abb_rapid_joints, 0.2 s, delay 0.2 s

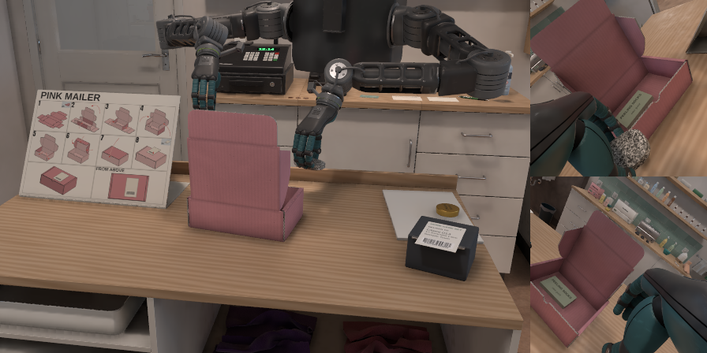R joints 76 60 -76 121 57 -59 42, 541 -162 241, 13 5 -99, 90 41 14, 40, tips 15 19 124, 21 74 125, 4 75 125, -13 75 121. L joints 69 46 -84 120 39 -73 68, 499 100 131, -1 0 -100, -98 19 1, 41, tips 15 -18 124, 21 -74 125, 4 -74 126, -13 -72 121. Torso joints 416. Base. Camera 1666 606 547, -83 -45 -34, -47 88 0
T_ROB_R: MoveAbsJ [76.1,60.2,-76.1,120.7,56.6,-59.1,41.7], vmax, fine, tool0;
T_ROB_R: g_MoveTo 40.4;
T_ROB_R: Set_thumb [15.4,19.2,124.1];
T_ROB_R: Set_index [20.6,74.4,125.5];
T_ROB_R: Set_middle [4.2,74.8,124.9];
T_ROB_R: Set_ring [-12.7,75.3,121.5];
T_ROB_L: MoveAbsJ [68.7,46.3,-84.2,120.0,39.1,-73.1,67.6], vmax, fine, tool0;
T_ROB_L: g_MoveTo 40.8;
T_ROB_L: Set_thumb [15.5,-17.8,124.4];
T_ROB_L: Set_index [21.3,-73.5,125.1];
T_ROB_L: Set_middle [3.7,-73.7,125.5];
T_ROB_L: Set_ring [-12.9,-72.4,121.5];
Set_torso [416.4];
Set_base [0.0,0.0,0.0];

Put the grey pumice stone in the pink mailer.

T_ROB_R: MoveAbsJ [75.9,60.2,-76.1,120.7,56.5,-59.0,41.7], vmax, fine, tool0;
T_ROB_R: g_MoveTo 41.0;
T_ROB_R: Set_thumb [15.6,19.2,124.3];
T_ROB_R: Set_index [20.7,74.3,125.5];
T_ROB_R: Set_middle [3.4,75.1,125.4];
T_ROB_R: Set_ring [-12.8,75.4,121.4];
T_ROB_L: MoveAbsJ [69.7,30.0,-82.4,103.5,36.5,-82.8,77.6], vmax, fine, tool0;
T_ROB_L: g_MoveTo 25.9;
T_ROB_L: Set_thumb [15.9,-40.4,119.5];
T_ROB_L: Set_index [21.0,-61.2,122.4];
T_ROB_L: Set_middle [3.9,-65.4,123.5];
T_ROB_L: Set_ring [-12.7,-69.4,120.8];
Set_torso [417.4];
Set_base [0.1,-0.1,0.0];
